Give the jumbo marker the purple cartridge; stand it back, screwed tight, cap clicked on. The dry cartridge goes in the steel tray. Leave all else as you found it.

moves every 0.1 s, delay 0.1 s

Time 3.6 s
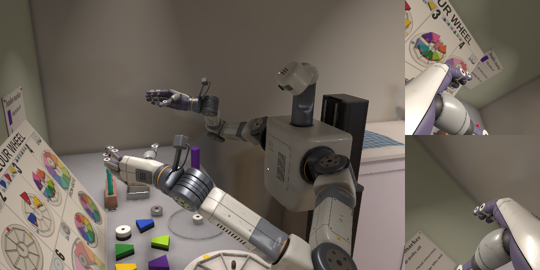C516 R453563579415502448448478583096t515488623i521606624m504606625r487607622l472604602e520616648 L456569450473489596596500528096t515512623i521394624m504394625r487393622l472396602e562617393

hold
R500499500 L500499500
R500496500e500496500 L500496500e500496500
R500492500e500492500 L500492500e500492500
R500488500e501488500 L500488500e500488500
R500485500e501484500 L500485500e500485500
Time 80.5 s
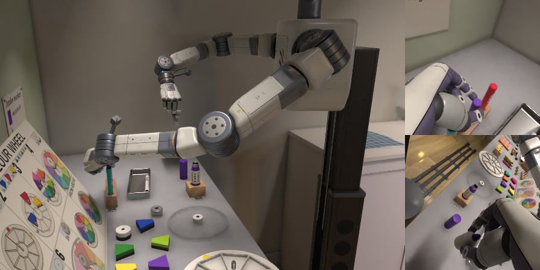C516 R472583586500600500535500406010t516530625i516564625m507545563r490543556l478542551e524514651 L419607518520567572596500473005t515467625i515438626m506456574r490460566l479461559e510562455

Lt500497499i501504499
Lt501492497i502508497m500500497r500500498l500500498
L500500500i501508497r500500497
L500495500t501490497i501510497m500500497l501500497
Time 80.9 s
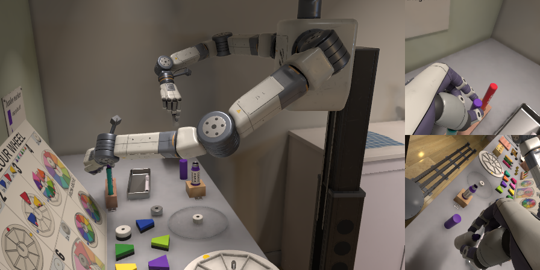C516 R472583586500600500535500406010t516530625i516564625m507545563r490543556l478542551e524514651 L419607518520567571596500473003t515467625i516440626m506456573r490460565l479461558e510562455

L501489500m500500497r500500497
L500479500m500500497r500500497l501500498
L500471500t501491498m500500497l500500498
L500464500m500500497r500500497l500500498e497488483
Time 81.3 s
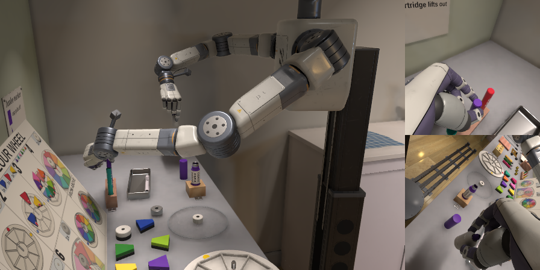C516 R472583586500600500535500406010t516530625i516564625m507545563r490543556l478542551e524514651 L419601518520567572596500473003t515467624i516440626m507456569r490460561l479461556e510561453

L500460500
L500452500500499500500m500500497r500499498l500499498
L503449500500498500500
L516454502500498500500
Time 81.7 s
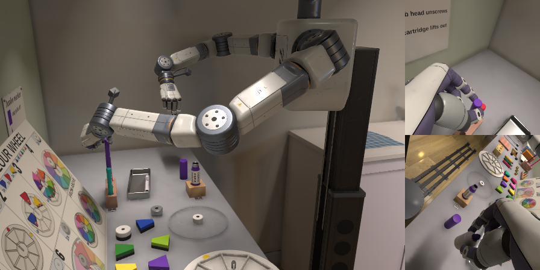C516 R472583586500600500535500406010t516530625i516564625m507545563r490543556l478542551e524514651 L419583518519567572597500474003t515467625i516441626m507456566r490459559l479460553e509556446

L531466503500498500500m500499499r499499499l500499499
L545480505501498500500
L552491505501498500500e525505464
L554499506500498500500
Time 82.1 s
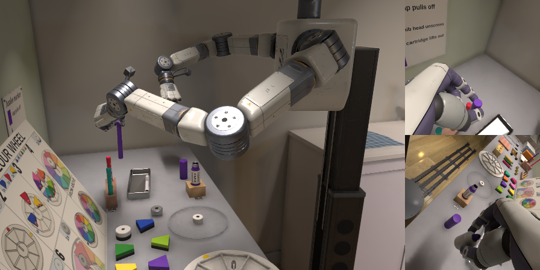C516 R472583586500600500535500406010t516530625i516564625m507545563r490543556l478542551e524514651 L433571519517567572597500477004t515467625i516441626m507455564r490458558l478459552e514554434

L555502506500498500500
L554503507501499499500
L554503507501499499500
L554502507500498499500
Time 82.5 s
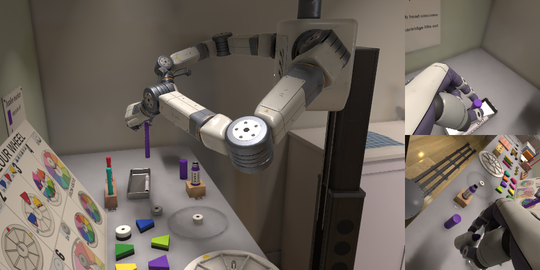C516 R472583586500600500535500406010t516530625i516564625m507545563r490543556l478542551e524514651 L455571522514567573598500481004t515467625i516441626m507455564r490458558l478459552e525557422

L555503506
L554503506500499500500
L553503506501499500500
L547503506501498500500
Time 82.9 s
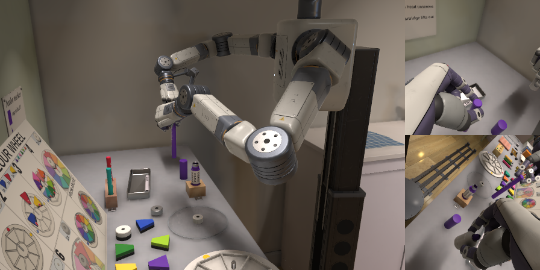C516 R472583586500600500535500406010t516530625i516564625m507545563r490543556l478542551e524514651 L478573524512567573599500483004t515467625i516441626m507455564r490458558l478459552e536561416

L539502505
L526502503e510503497
L516501502
L507501501
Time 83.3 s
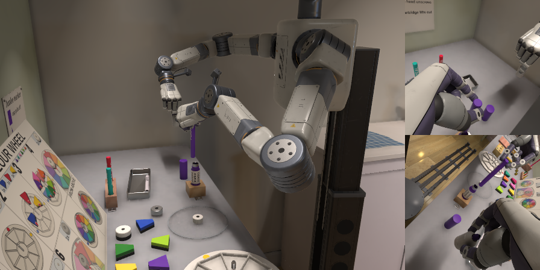C516 R472583586500600500535500406010t516530625i516564625m507545563r490543556l478542551e524514651 L492573526511567574599500485004t515467625i516441626m507455564r490458558l478459552e544565413

hold
hold
L500503500
L501507499
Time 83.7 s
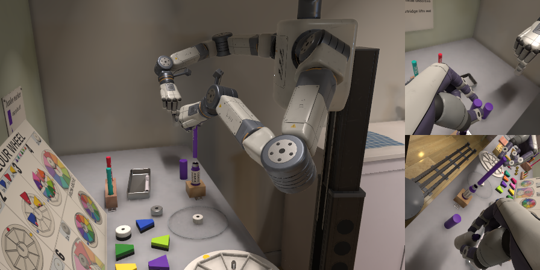C516 R472583586500600500535500406010t516530625i516564625m507545563r490543556l478542551e524514651 L493574526511567574599500485004t515467625i516441626m507455564r490458558l478459552e544565413

L501511498
L500511499
L500510499
L500508500
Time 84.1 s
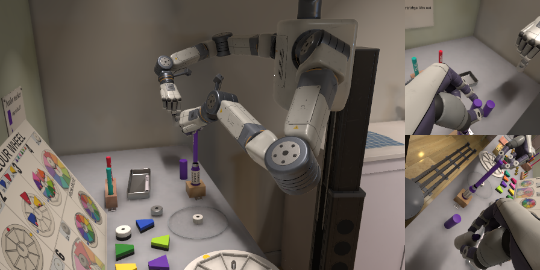C516 R472583586500600500535500406010t516530625i516564625m507545563r490543556l478542551e524514651 L493578526511567574599500485004t515467625i516441626m507455564r490458558l478459552e546565413

L500507500
L500506500499499500500
hold
L500501500500500500500
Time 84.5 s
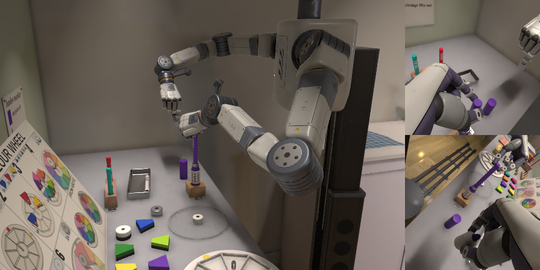C516 R472583586500600500535500406010t516530625i516564625m507545563r490543556l478542551e524514651 L493581526511567573599500486004t515467625i516441626m507455564r490458558l478459552e548566413

hold
L500500500
hold
L500502500
Rt503518494 L500507500
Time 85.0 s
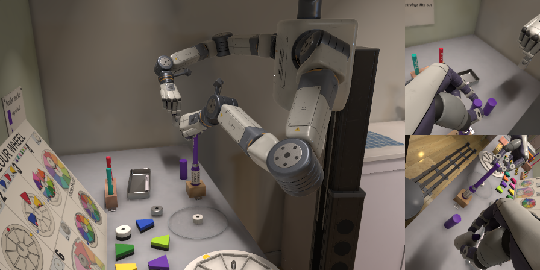C516 R472583586500600500535500406010t516530625i516564625m507545563r490543556l478542551e524514651 L493581526511567573599500485004t515467625i516441626m507455564r490458558l478459552e548567413

L500515500
L500524500
L500532500
L499535500
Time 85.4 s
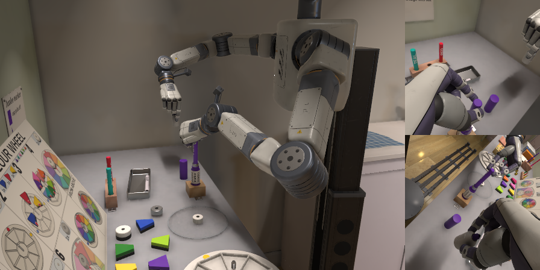C516 R472583586500600500535500406010t517530624i516565625m507545563r490543556l478542551e524514651 L493588526511567573599500485004t515467625i516441626m507455564r490458558l478459552e550568413

L499536500
L500531500
L500524500e504504503
L500516500
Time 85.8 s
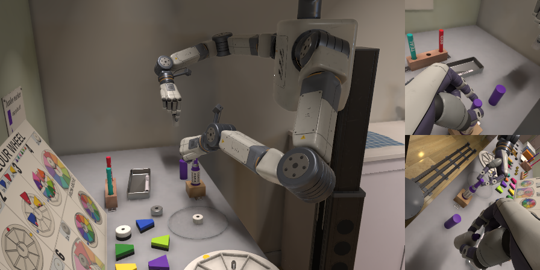C516 R472583586500600500535500406010t517530624i516565625m507545563r490543556l478542551e524514651 L493602526511567573599500485004t515467625i516441626m507455564r490458558l478459552e554572415

L500508500
hold
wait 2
Lt501495499i501504499
Lt501500500i500501500
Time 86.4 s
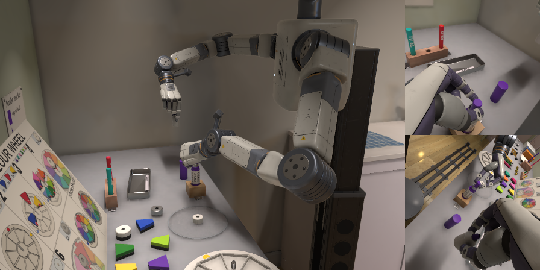C516 R472583586500600500535500406010t517530624i516565625m507545563r490543556l478542551e524514651 L493605526511567573599500485004t515467625i516441626m507455564r490458558l478459552e555573415

Rt501517495i502484495 Lt500502500i500498500
Lt500504500i500496500
Lt499510499i499490499m500500502r500500502l500500502
Lt500512499i499486499m500501505r501502503
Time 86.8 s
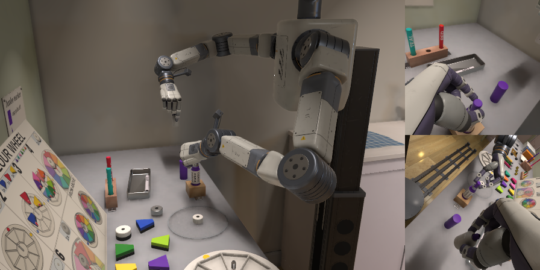C516 R472583586500600500535500406010t517530624i516565625m507545563r490543556l478542551e524514651 L493605526511567573599500485007t515469625i516438626m507455564r490458558l478459552e555573415

Li499490500m500500504r500501506l501503503
Lt500504500m500501506l501502503
Lm499501505r500500504l501501503
Ll500500502
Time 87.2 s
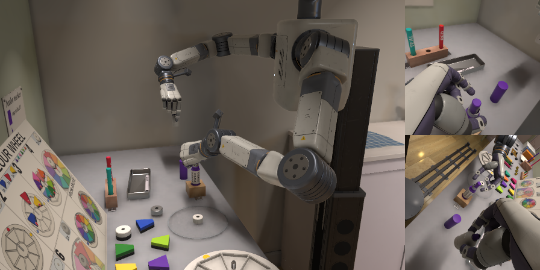C516 R472583586500600500535500406010t517530624i516565625m507545563r490543556l478542551e524514651 L493605526511567573599500485025t515480624i515426626m507456569r490460563l479461556e555573415

L500502500501500500500m500500502r500500502l500500502
L500506500503500499500i500501499l500500502
L500514499506500499500
L500522499510500498500i500501500m500500501
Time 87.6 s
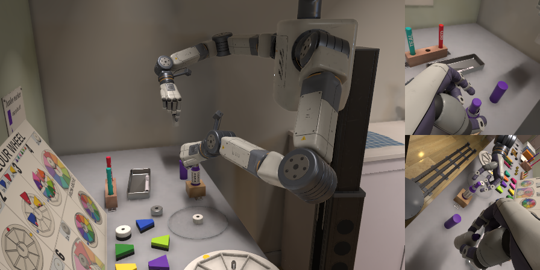C516 R472583586500600500535500406010t517530624i516565625m507545563r490543556l478542551e524514651 L493606526511566575599500485024t515480624i515426626m506457573r490460566l479461558e555573415

L501527499513500498500
L501529499515500498500
L501526499513500498500
L500518499509499499500
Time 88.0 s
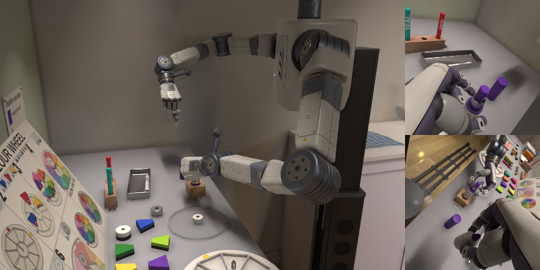C516 R472583586500600500535500406010t517530624i516565625m507545563r490543556l478542551e524514651 L494616526513551585599500485024t515480624i515426626m506457574r490460566l479461559e556573415

Rt500517495 L500509499
L501503500502500500500
L500500500
hold
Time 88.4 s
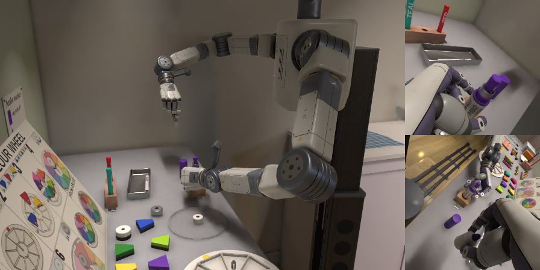C516 R472583586500600500535500406010t516530624i516565625m507545563r490543556l478542551e524514651 L494620526513544589599500486024t515480624i515426626m506457574r490460566l479461559e555573416

hold
R501500497500498500500 Lt500495500i500506500
R503501493500495500500
R505502487500490500500 Lt500495500i500507500
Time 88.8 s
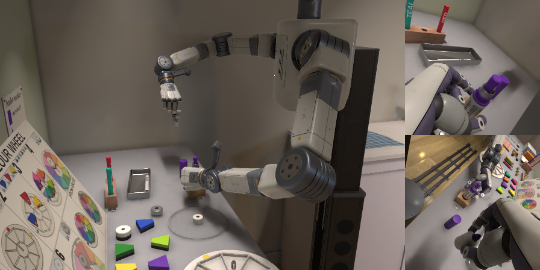C516 R472583585500600500537500407010t515530624i516565625m507545563r490543556l478542551e524514651 L493620526513544589599500485020t515478624i515429626m506457574r490460566l479461559e554572415

R506502482500486500500 Lt500496500i500502500
R507502478500484500500 Lt500496500
R508502476500482500500 Lt500501500i500504499
R509503476500481500500 Lt501485496i503520494m500500499r500500499l500500499
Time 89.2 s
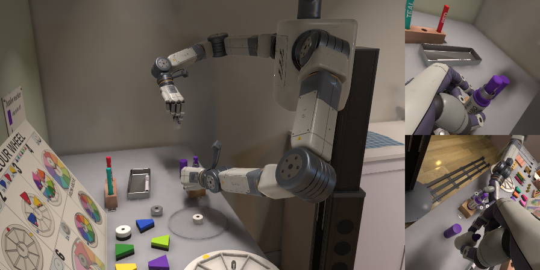C516 R475584578500600500555500416010t515530624i516565625m507545563r490543556l478542551e519515647 L493620526513544589599500485015t515474625i515431626m506457574r490460566l479461559e554572416

R509503476500481500500 Lt503470489i506535486m500500497r500500497l501500498
R509502477500482500500 Lt505457480i508542478l501499497
R508502477500482499500 Lm500500497r500500497
R508502477500481499500 Lt506458479m500500497r500500497l501500498
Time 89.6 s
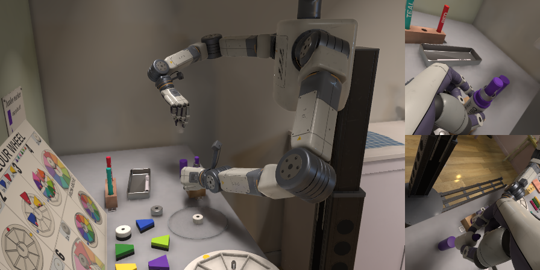C516 R479585568500600500575500434010t515530624i516565625m507545563r490543556l478542551e512516639 L493620526513544589599500485012t515473624i515435625m507457571r490460563l479460557e554572416

R508502477500481500500 Li508541478m500500497l500500498
R508502478500481500500 Lm500500497r500500497l500500498
R508503478500481500500 Lt505460481i508543477m500500497l500500498
R508503478500481500500 Lt505461481m500500497r500499497l500499498
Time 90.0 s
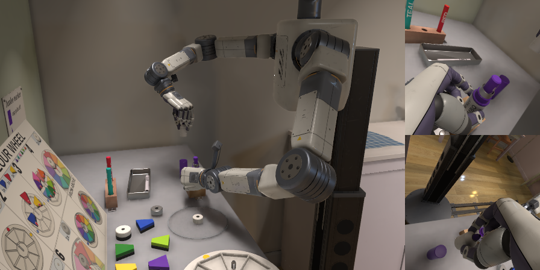C516 R482586559500600500590500457010t515530624i516565625m507545563r490543556l478542551e505517629 L494620526513544589599500485011t515471623i515433625m507457568r490460560l479460554e554572416

R508502478500482500500
R508502478500482500500e487498472 Lm500500497r500499498l500499498
R508502478500481500500
R508502478500481500500
